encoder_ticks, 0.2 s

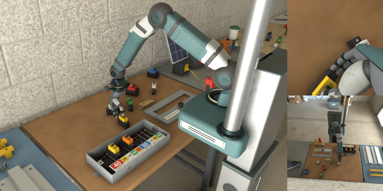R joints -15 51 98 31 22, 515 149 852, -60 7 -80, 79 -9 -60, 42, tips 15 18 124, 21 75 125, 4 75 125. Torso joints 707. Base. Camera -295 839 1588, 59 -63 -50, -72 -69 2
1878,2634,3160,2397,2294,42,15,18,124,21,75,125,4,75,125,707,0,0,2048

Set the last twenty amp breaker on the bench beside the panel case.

1878,2634,3160,2395,2293,28,15,20,124,21,74,125,4,74,125,707,0,0,2048
